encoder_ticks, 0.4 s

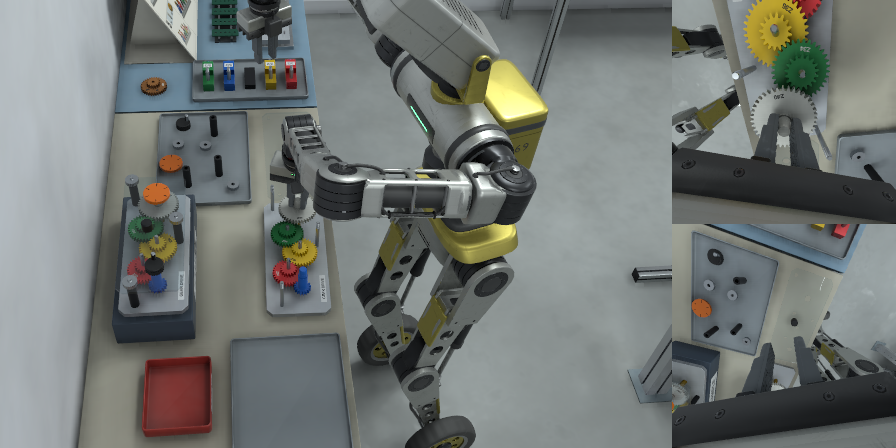R joints 122 92 -98 122 -77 111 107, 295 -394 1121, 0 0 -100, -97 -26 0, 26. L joints 99 -8 -110 94 -82 68 -25, 317 -106 945, 0 0 -100, 82 -57 0, 15. Torso joints 467. Base. Camera 726 1016 2261, -27 -60 -76, -93 36 5
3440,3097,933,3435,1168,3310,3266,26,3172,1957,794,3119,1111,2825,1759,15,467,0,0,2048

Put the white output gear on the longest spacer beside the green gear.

3440,3097,933,3435,1168,3310,3266,26,3160,1953,782,3114,1099,2814,1761,0,467,0,0,2048
